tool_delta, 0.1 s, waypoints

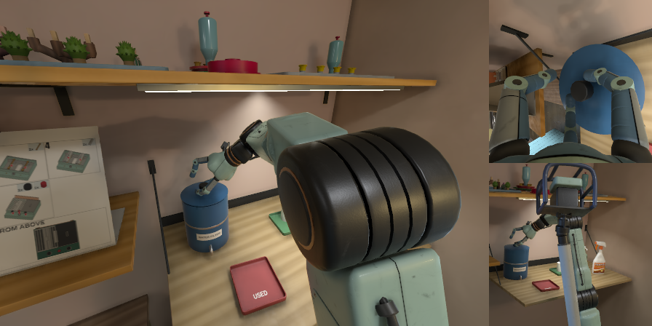R -145 287 543, -72 65 25, 62 76 -20, 48, tips 0 -33 147, 27 16 146, -27 16 147. Base. Head -50 22. Camera 510, 0 37 93, 100 0 0

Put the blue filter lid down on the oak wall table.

R500507500500500499501t500500500i501500500m500501500 B499500500 E503500
